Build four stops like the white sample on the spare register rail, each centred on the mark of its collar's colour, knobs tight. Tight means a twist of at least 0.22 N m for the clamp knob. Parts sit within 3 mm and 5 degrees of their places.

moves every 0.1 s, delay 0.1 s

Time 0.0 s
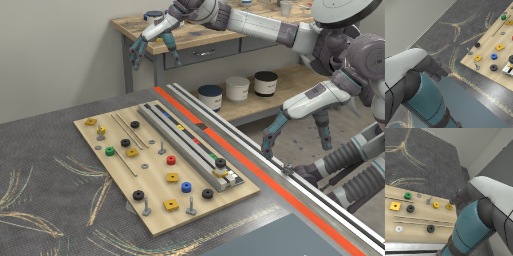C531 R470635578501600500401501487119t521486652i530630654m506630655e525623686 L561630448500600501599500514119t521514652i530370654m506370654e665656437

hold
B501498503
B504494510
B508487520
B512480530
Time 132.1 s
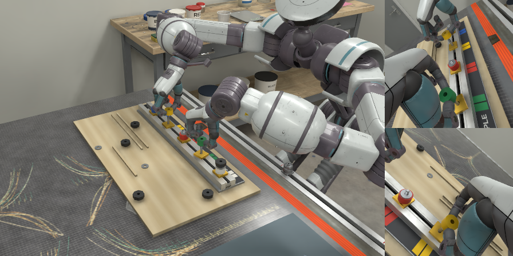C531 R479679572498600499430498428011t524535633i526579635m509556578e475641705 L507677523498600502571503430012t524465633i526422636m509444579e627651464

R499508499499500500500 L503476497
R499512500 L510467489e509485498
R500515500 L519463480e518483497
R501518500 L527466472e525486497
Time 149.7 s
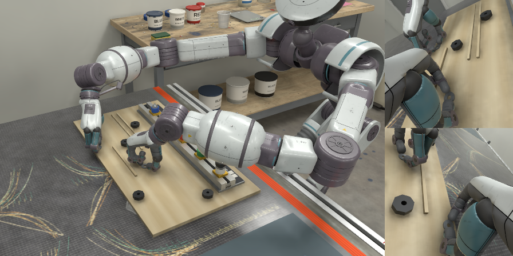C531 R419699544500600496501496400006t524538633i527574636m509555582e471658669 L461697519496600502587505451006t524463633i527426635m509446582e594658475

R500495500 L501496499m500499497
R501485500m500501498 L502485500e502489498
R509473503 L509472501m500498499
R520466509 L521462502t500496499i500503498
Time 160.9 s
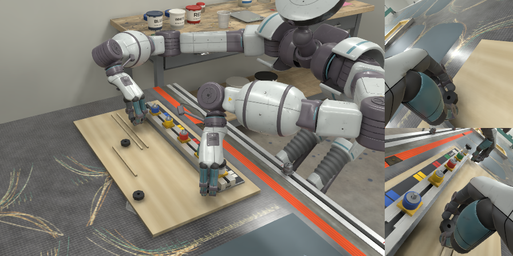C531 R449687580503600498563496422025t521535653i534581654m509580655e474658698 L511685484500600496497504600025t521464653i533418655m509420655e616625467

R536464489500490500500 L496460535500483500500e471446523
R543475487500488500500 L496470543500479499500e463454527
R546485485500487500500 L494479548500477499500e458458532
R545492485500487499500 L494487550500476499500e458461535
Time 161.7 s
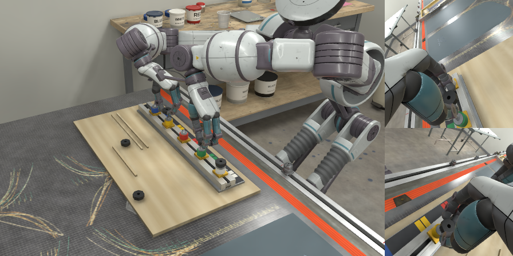C531 R479674571503600499583497444024t521535653i534581654m509580655e471652688 L509669519501600496441504581025t521464653i533418655m509420655e589592490

L499510512
L500504503501498499500
L500500500
hold
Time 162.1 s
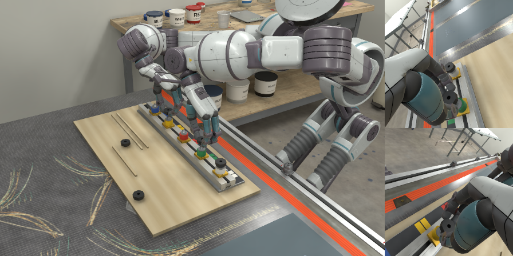C531 R479674571504600499583496444024t521535653i534581654m509580655e471652687 L508672524502600497435504576025t521464653i533418655m509420655e583591495

hold
hold
hold
L500501500
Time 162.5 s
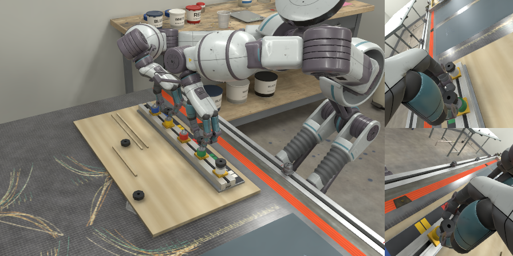C531 R479674571504600499583496444024t521535653i534581654m509580655e471652687 L508672524503600497435504576025t521464653i533418655m509420655e583591495

hold
hold
hold
R500504500 L499504500
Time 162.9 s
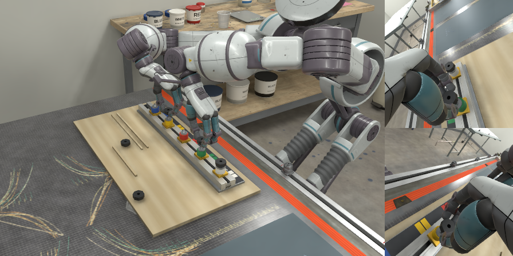C531 R479674571504600499583496444024t521535653i534581654m509580655e471652687 L508672524503600497435504576025t521464653i533418655m509420655e583591495

R500508500 L499508500
R500510500 L499510500t502492499
R500509500 L500509500
R500506500 L500506500
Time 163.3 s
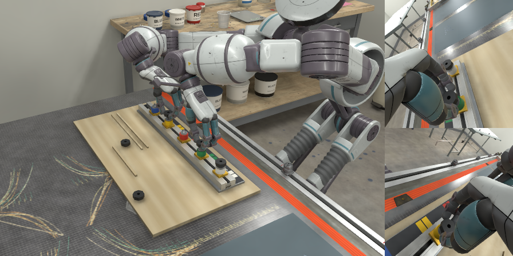C531 R479677571504600499583496444024t521535653i534581654m509580655e471653688 L507675524503600497435504576025t522464653i533418655m509420654e582592494

hold
hold
hold
R500501500500512500500t501510498i499495499m499495498 L500502500500512500500t500490497i500506498m499505498
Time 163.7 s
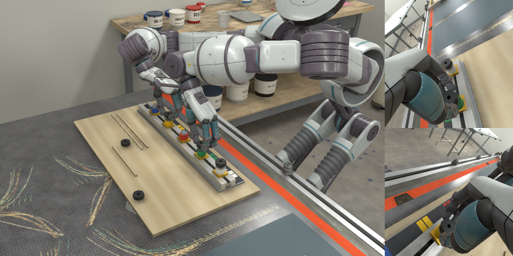C531 R479678571504600499583496444024t521535653i534581654m509580655e472654688 L508676524502600497435504576025t522464654i533418655m509420654e582593494

R500501500500525500500t501515496i499492498m499492497 L500502500500525500500t501484495i499508497m499508497e512494495
R501501500500536500500t502517496 L501501501500538500500t501483495i499509498
R501501500499544501500t502517495i498491498m500491497e509489542 L501501501500547501500e531496483
R501501500499546501500 L501501500500553501500i499510498
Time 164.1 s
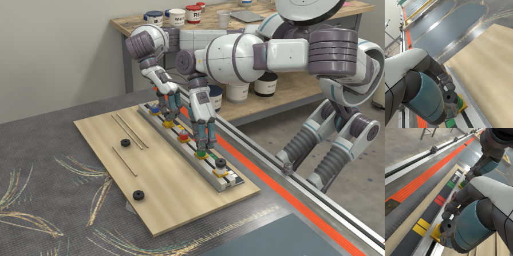C531 R479678571503600499555498417023t521536653i534580654m508579654e473653696 L507676524502600496470504595024t523463653i533418654m509421654e586591492

R501501500499544500500 L501501501500555501500e546523464
R501501499499541500500 L501502501501556501500e552542457
R500501499499539500500 L500502499501556501500
R501501499499539501500 L501501500501555501500
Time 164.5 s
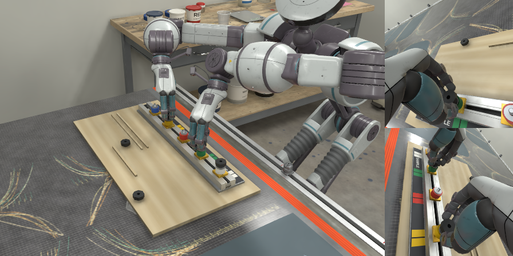C531 R480678571501600498490498401023t521536653i534580654m509579654e476646710 L508676524499600496555504584023t522463653i534418655m509421654e610603475

R500501500499539501500 L501501500501553501500e560528475
R500501500499540501500 L500501500501549501500
R501501500500541501500 L500501500502546501500e544523486
R501501499500543501500 L500501500502542501500
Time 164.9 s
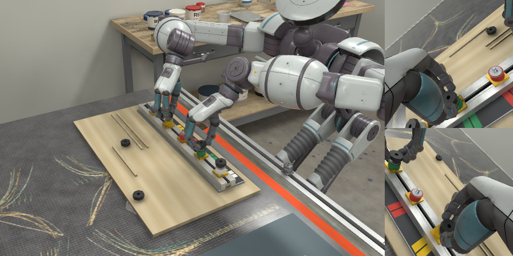C531 R480678571500600498443498418023t521536653i534580655m509579654e476644708 L508676524498600497594503535023t521463653i534418655m508421654e626610469

R501501499501544501500 L499501499502538501500e525515493
R500501499501545501500 L499501500502535501500
R500501499501547501500 L499501500502534501500
R500501498502548501500e493494440 L499501500502533500500
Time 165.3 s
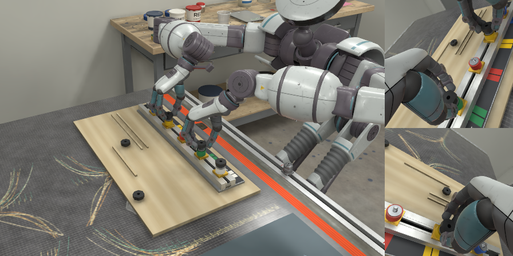C531 R480678571498600498403498476023t521536653i534580655m509579654e471642687 L508676524497600499597503475024t521463653i534419655m508421654e637618465

R501501498502542501500e498472448 L499501500501529500500
R501501498502535501500e503448461 L499501500501525500500
R501501500502531500500e507439469 L500501501501523500500
R500501500502531500500e510444471 L499501501501523500500
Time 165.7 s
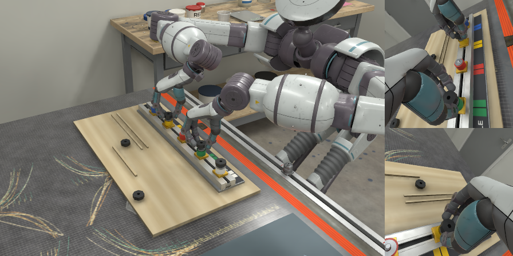C531 R480678570497600501403497524023t520536653i534580655m509579654e471631674 L508676524497600501583503444023t522464653i534419655m508421654e635622465

R499501499501536500500e514445466 L499501500500530499500e478512501
R499501499501542500500e517449462 L499501500500538499500
R499501499501543499500e517458464 L498501501501540499500
R500501499501540499500t503516496m500492497e517466468 L498501501501538499500t500484496m500506498
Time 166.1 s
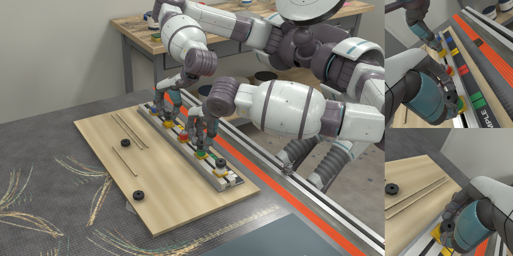C531 R479678571497600502430496571023t521536653i534580655m509579654e476609661 L508676524497600502548504413023t522464653i534419655m509421654e627628465

R500501499501525500500t501508499i499496499m500496499e516469478 L499501501500525499500t500492498i499504499m500503499
R499501500501506500500t499500500i500499500m500499500e514472489 L500501500499506498500t500501500i499500500m500500499
R500500500500487499500t500499500i500501500m500501500e509479503 L502501499499486498500i500499500m500499500
R501501500500473499500i500501500 L502501500500473499500
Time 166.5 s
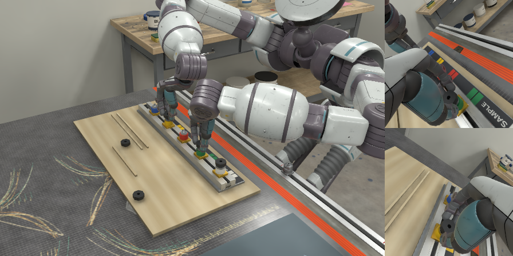C531 R479678571498600504450496587025t520534653i534581655m509579655e483595652 L507676524499600503526503403026t522465653i533418655m509420654e617630466

R501501501500462500500i500501500m500501500e499494526 L502501500500465500500t501500500i500499500m500499500e535490495
R500500501500455500500t500499500i500502500m500502500e494502537 L501501500500460500500t501501500i500498500m500498500
R500500501499452500500t500495500i500505500m500507500 L501499501500460501500t501505500i500495500m500494500
R500500501499452500500t500494500m500507500 L501499502500462501500t500506500i500495500m500494500
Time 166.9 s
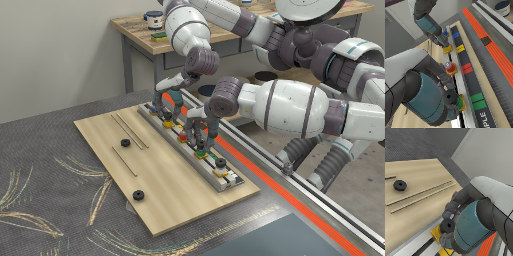C531 R479678571498600504411496546029t521533653i534583655m509582655e482593661 L508676523498600502570503429030t522467653i533416655m509418654e629626465

R501500501499452500500e489526559 L501500501500464501500t499504500i500498500
R500499501498452500500t501499500m500501500e489538563 L501500501500466501500t499501500i500501500m500499500
R499501502498453499500 L501500501499466500500e506495500
R499500502498453499500 L500499502499465500500e496510498
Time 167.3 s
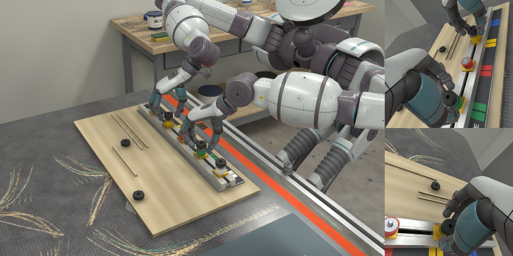C531 R480678570497600501402497478038t521528653i534587655m509588655e478602683 L508677524497600501596503472038t521471653i533413655m509413654e637619465

R500499501498454499500 L500500501499463500500e488512498
R499499501498456499500 L500501500499461501500
R498499501498459499500 L499500500499458501500
R498501501498462499500 L499499501499456500500e461483510
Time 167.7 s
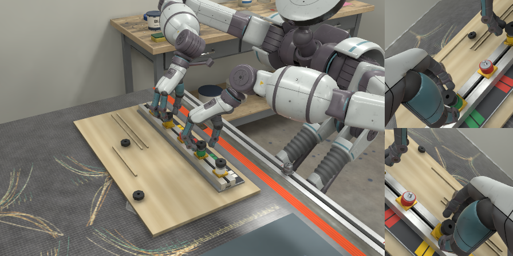C531 R480678571497600500436498424038t521529653i534587655m509588654e479611704 L508677524497600500597503525038t521471653i533413655m509413654e633622465

R498500501498464499500 L498499501499454499500
R498500501499465498500e501513512 L498499501498452499500e445477518
R498500500499466498500 L499500501498452499500
R499499499499466498500 L499499500497452499500e443485523
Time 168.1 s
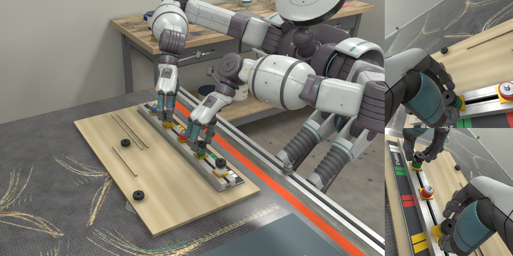C531 R479678571499600498489498401038t521529653i534587655m509588654e480619713 L508676524497600499554502584038t521471653i533413655m509413654e611614471

R499500499500466499500 L498500500498452499500e446481527
R499500499500464499500 L498499501498452499500e452463534
R499500500500463498500 L498498500498453499500e458458537
R499499500500461498500t500504500i500496500m500497500 L499497500498455499500t500496500i500504500m500503500e465463535
